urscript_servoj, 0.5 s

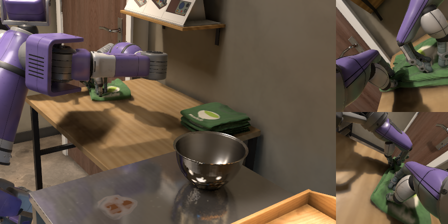R joints 119 34 -93 114 63 -54 35, 489 27 25, 0 0 -100, 60 80 1, 13, tips 15 32 124, 21 59 125, 4 61 125, -12 55 122. L joints 75 54 -60 132 5 -64 66, 535 121 33, 46 -10 -88, -86 19 -47, 4, tips 15 -35 125, 21 -53 126, 4 -55 126, -13 -54 122. Torso joints 306. Base. Camera -787 -1171 628, 78 51 -36, 57 -82 5
servoj([2.0699, 0.5955, -1.6305, 1.9877, 1.0980, -0.9347, 0.6037]) # right
rq_move(220) # right
set_thumb([0.015, 0.032, 0.124]) # right
set_index([0.021, 0.059, 0.125]) # right
set_middle([0.004, 0.061, 0.125]) # right
set_ring([-0.012, 0.055, 0.122]) # right
servoj([1.3054, 0.9501, -1.0425, 2.3104, 0.0937, -1.1190, 1.1506]) # left
rq_move(244) # left
set_thumb([0.015, -0.035, 0.125]) # left
set_index([0.021, -0.053, 0.126]) # left
set_middle([0.004, -0.055, 0.126]) # left
set_ring([-0.013, -0.054, 0.122]) # left
set_torso([0.306])
set_base([0.000, 0.000, 0.0000])

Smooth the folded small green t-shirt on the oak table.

rq_move(223) # right
set_thumb([0.015, 0.033, 0.124]) # right
set_index([0.021, 0.058, 0.125]) # right
set_middle([0.004, 0.060, 0.125]) # right
servoj([1.3007, 0.9526, -1.0421, 2.3138, 0.0903, -1.1186, 1.1528]) # left
rq_move(255) # left
set_thumb([0.016, -0.043, 0.123]) # left
set_index([0.021, -0.045, 0.124]) # left
set_middle([0.004, -0.049, 0.124]) # left
set_ring([-0.013, -0.048, 0.122]) # left
set_base([0.000, 0.000, 0.0005])
